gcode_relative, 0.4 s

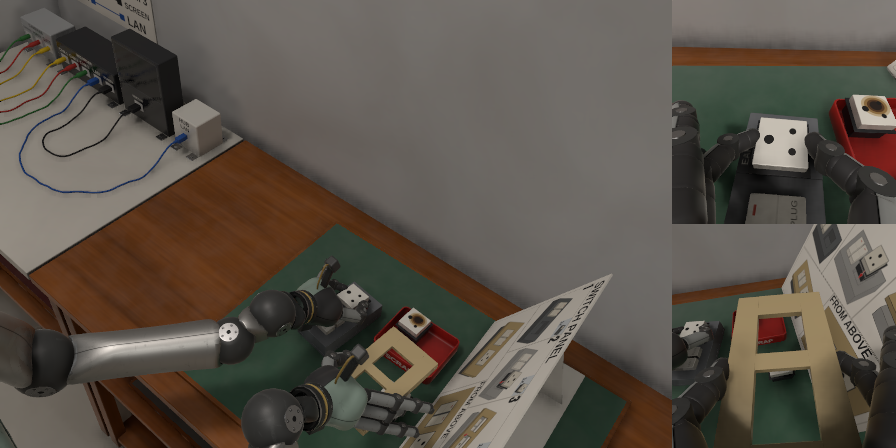R 587 -120 200, 86 2 -52, 2 -100 0, 87, tips 0 -54 145, 23 88 140, 0 50 147, -23 89 140. L 741 88 75, 85 4 -53, 4 -100 0, 37, tips 0 26 144, 23 -83 144, 0 -28 146, -23 -78 144. Base. Camera 141 -456 1081, 50 50 -71, 74 -67 5

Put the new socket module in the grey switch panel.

T1 G91 G1 X0.0 Y0.0 Z0.0 A0.0 B0.0 C0.0 S72.1
T2 G91 G1 X0.0 Y0.2 Z-10.0 A0.0 B0.0 C0.0 S21.7
